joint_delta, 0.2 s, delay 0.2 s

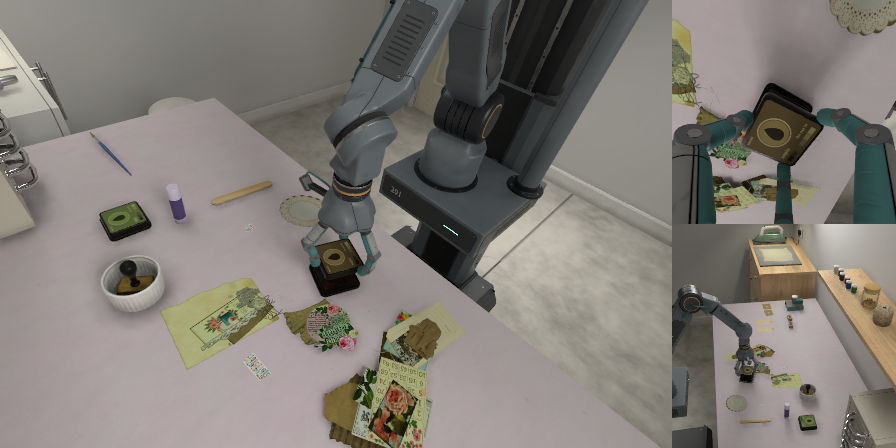R joints -9 26 113 -13 47 -163, 496 65 62, 0 0 -100, -94 35 0, 81, tips 0 -47 146, 43 25 147, -42 24 146. Torso joints 387. Camera 839 361 570, -53 -49 -69, -74 67 9

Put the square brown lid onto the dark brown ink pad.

R500503502503494501485t500513497i480491497m519490496
